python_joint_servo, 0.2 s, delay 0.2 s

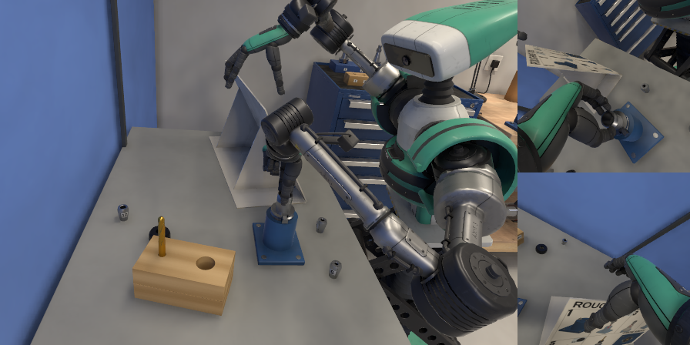R joints 133 15 -81 89 -96 97 -107, 494 52 1151, 0 0 -100, 100 0 0, 96, tips 15 -12 123, 21 106 124, 4 106 125, -13 107 122, -28 104 102. L joints 72 74 -39 116 122 -89 -46, 397 219 992, -2 -2 -100, 4 100 -2, 30, tips 15 -21 125, 25 -66 126, 6 -66 126, -10 -43 56, -22 -42 51. Torso joints 177. Base. Camera 438 857 1392, 2 -87 -50, -99 -9 11
right.servo_j([2.330, 0.255, -1.418, 1.549, -1.670, 1.696, -1.861])
right.gripper.move(0.096)
right.move_thumb(0.015, -0.012, 0.123)
right.move_index(0.021, 0.106, 0.124)
right.move_middle(0.004, 0.106, 0.125)
right.move_ring(-0.013, 0.107, 0.122)
right.move_little(-0.028, 0.104, 0.102)
left.servo_j([1.252, 1.283, -0.683, 2.033, 2.128, -1.545, -0.809])
left.gripper.move(0.030)
left.move_thumb(0.015, -0.021, 0.125)
left.move_index(0.025, -0.066, 0.126)
left.move_middle(0.006, -0.066, 0.126)
left.move_ring(-0.010, -0.043, 0.056)
left.move_little(-0.022, -0.042, 0.051)
torso.move(0.177)
base.move(0.000, 0.000, 0.000)

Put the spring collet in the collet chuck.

right.servo_j([2.329, 0.254, -1.418, 1.547, -1.670, 1.696, -1.862])
left.servo_j([1.337, 1.188, -0.689, 1.934, 2.036, -1.568, -0.658])
left.gripper.move(0.055)
left.move_thumb(0.015, -0.011, 0.124)
left.move_index(0.024, -0.081, 0.125)
left.move_middle(0.006, -0.082, 0.125)
left.move_ring(-0.010, -0.041, 0.061)
left.move_little(-0.022, -0.040, 0.056)
